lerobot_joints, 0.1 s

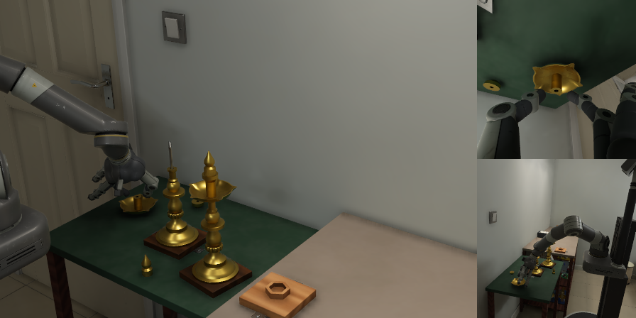R joints -62 64 -61 121 -45 -61 5, 623 157 67, 45 25 -86, -48 88 0, 40, tips 0 -33 176, 30 122 159, 0 30 178, -30 124 157. Torso joints 739. Base. Camera -630 -1249 1002, 71 57 -41, 62 -79 -3
{"j1.pos": -62.1, "j2.pos": 64.0, "j3.pos": -60.6, "j4.pos": 120.8, "j5.pos": -45.1, "j6.pos": -61.3, "j7.pos": 5.2, "grip.pos": 26, "thumb_x.pos": 0.0, "thumb_y.pos": -32.7, "thumb_z.pos": 175.6, "index_x.pos": 30.3, "index_y.pos": 122.4, "index_z.pos": 159.1, "middle_x.pos": 0.0, "middle_y.pos": 30.2, "middle_z.pos": 178.2, "ring_x.pos": -30.3, "ring_y.pos": 124.5, "ring_z.pos": 156.9, "t1.pos": 738.5, "forward.pos": 0.0, "left.pos": 0.0, "turn_left.pos": 0.0}

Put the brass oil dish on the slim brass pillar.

{"j1.pos": -61.2, "j2.pos": 65.4, "j3.pos": -59.0, "j4.pos": 119.8, "j5.pos": -43.3, "j6.pos": -61.0, "j7.pos": 4.2, "grip.pos": 26, "thumb_x.pos": 0.0, "thumb_y.pos": -33.1, "thumb_z.pos": 175.6, "index_x.pos": 30.3, "index_y.pos": 125.9, "index_z.pos": 155.6, "middle_x.pos": 0.0, "middle_y.pos": 30.2, "middle_z.pos": 178.2, "ring_x.pos": -30.3, "ring_y.pos": 124.6, "ring_z.pos": 156.8, "t1.pos": 738.6, "forward.pos": 0.1, "left.pos": 0.0, "turn_left.pos": 0.0}
